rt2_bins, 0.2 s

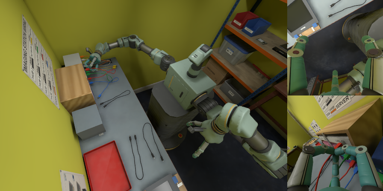R 573 -458 988, 66 75 -5, 34 -36 -87, 1, tips 0 -9 133, 7 3 129, -7 6 134. L 270 334 1126, 0 0 -100, 0 -100 0, 142, tips 0 82 147, 71 -41 147, -71 -41 147. Base. Camera 630 328 1714, -34 -45 -82, -86 49 9

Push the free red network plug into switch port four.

0 130 128 128 128 128 128 255 128 129 127 127 127 127 130 127 126 128 128 128 128 128 128 0 128 128 128 128 128 128 128 128 128 128 128 128
